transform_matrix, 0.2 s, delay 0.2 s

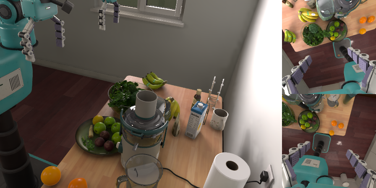R 469 -118 578, 0 0 -100, 0 -100 0, 116. L 471 282 561, 0 0 -100, 0 -100 0, 116. Camera 943 -627 878, -26 80 -55, 93 36 9
right matrix: 1.000 0.001 -0.002 0.469 0.001 -1.000 -0.001 -0.118 -0.002 0.001 -1.000 0.578; gripper: 0.116
left matrix: 1.000 0.001 -0.002 0.471 0.001 -1.000 -0.001 0.282 -0.002 0.001 -1.000 0.561; gripper: 0.116

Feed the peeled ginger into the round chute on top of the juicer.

right matrix: 1.000 0.001 -0.001 0.469 0.001 -1.000 -0.001 -0.118 -0.001 0.001 -1.000 0.532
left matrix: 1.000 0.001 -0.001 0.471 0.001 -1.000 0.000 0.282 -0.001 0.000 -1.000 0.515
